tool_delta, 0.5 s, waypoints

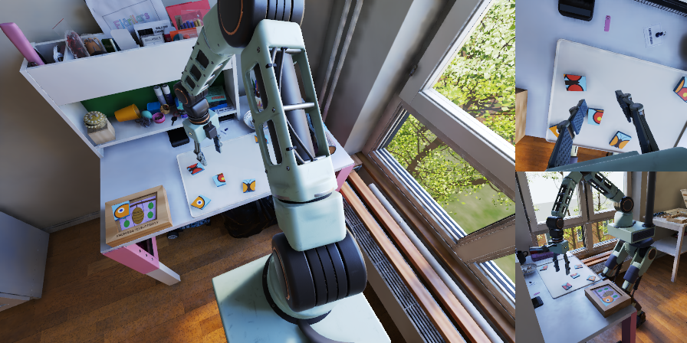R -174 649 532, 1 100 3, 63 -3 77, 66. Base. Head -22 55. Camera 729, 0 82 57, 100 0 0

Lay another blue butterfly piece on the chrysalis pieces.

R459670505502498564500
